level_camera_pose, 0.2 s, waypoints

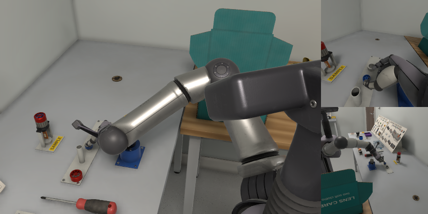R -196 608 656, -65 73 23, 33 0 94, 23, tips 12 15 104, 13 63 105, 6 36 62, -8 33 55. Base. Camera 658, 0 60 80, 100 -1 0
R451652414435573523533500594023t500500500i500500500m500500500r500500500 B500500500

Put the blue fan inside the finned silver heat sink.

R451656415432570523533500594022t500500501r500500499
